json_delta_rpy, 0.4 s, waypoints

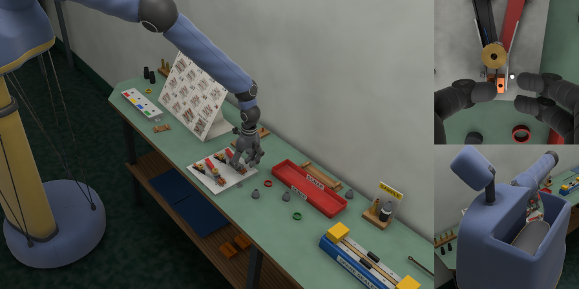R 273 -1059 38, -1 0 -100, 93 -36 -1, 20, tips 0 -22 159, 15 21 160, -15 20 160. Base. Camera -875 -1595 1163, 67 40 -63, 52 -85 2

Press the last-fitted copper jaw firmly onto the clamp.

{"arm": {"position": {"x": -0.7, "y": 0.4, "z": -3.3}, "rotation": {"roll": -0.1, "pitch": 0.0, "yaw": 0.0}, "thumb": {"thumb_x": 0.0, "thumb_y": 0.1, "thumb_z": 0.1}, "index": {"index_x": 0.0, "index_y": -0.3, "index_z": 0.3}, "middle": {"middle_x": 0.0, "middle_y": 0.3, "middle_z": 0.2}}}
